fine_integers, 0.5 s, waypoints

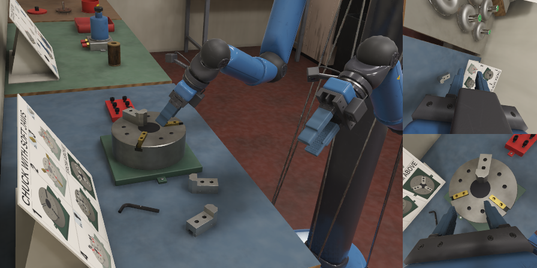R 543 -233 165, 34 -41 -85, -85 -52 -9, 64. L 542 215 296, 76 0 -64, 64 -11 76, 30. Base. Camera 1165 585 685, -59 -64 -49, -76 65 6
54308,-23280,16501,24661,-14172,7673,6393,54216,21491,29565,18101,16194,8377,2971,0,0,0

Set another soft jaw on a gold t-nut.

52443,-7882,7062,24878,-8389,11582,6393,54401,21643,29789,18083,16224,8465,2971,14,-11,-1
